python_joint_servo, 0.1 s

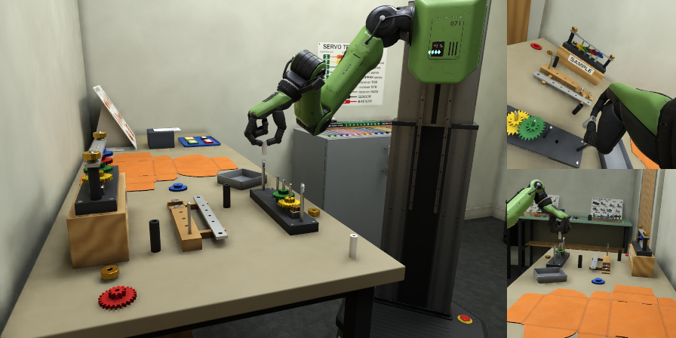R joints 16 31 114 -105 51, 498 -382 143, 3 -4 -100, 60 -80 5, 1, tips 17 35 106, 19 57 108, 7 44 63, -10 42 56. Torso joints 715. Base. Camera 1318 -32 312, -88 -40 -24, -42 91 0
arm.servo_j([0.273, 0.545, 1.994, -1.830, 0.892])
arm.gripper.move(0.001)
arm.move_thumb(0.017, 0.035, 0.106)
arm.move_index(0.019, 0.057, 0.108)
arm.move_middle(0.007, 0.044, 0.063)
arm.move_ring(-0.010, 0.042, 0.056)
torso.move(0.715)
base.move(0.000, 0.000, 0.000)

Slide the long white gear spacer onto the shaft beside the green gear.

arm.servo_j([0.275, 0.545, 1.990, -1.829, 0.891])
arm.gripper.move(0.000)
arm.move_thumb(0.018, 0.039, 0.103)
arm.move_index(0.019, 0.052, 0.105)
base.move(0.000, 0.000, 0.067)
